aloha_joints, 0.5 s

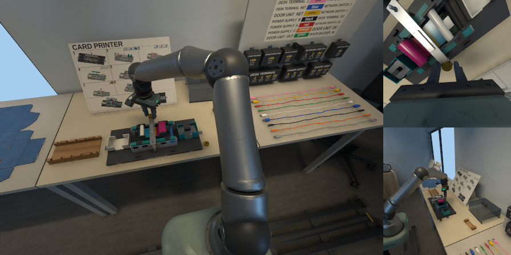R joints 8 46 48 86 -37 64 -98, 578 220 111, 0 0 -100, 57 82 0, 33. Torso joints 445. Base. Head -11 50. Camera 8 135 671, 62 -13 -77, -20 -98 0
[0.146, 0.803, 0.845, 1.502, -0.639, 1.125, -1.712, 0.30, 0.445, 0.000, 0.000, 0.000, -0.200, 0.880]

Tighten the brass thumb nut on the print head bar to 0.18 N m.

[0.213, 0.868, 0.984, 1.500, -0.755, 1.183, -2.283, 0.30, 0.444, 0.000, 0.000, 0.000, -0.200, 0.880]
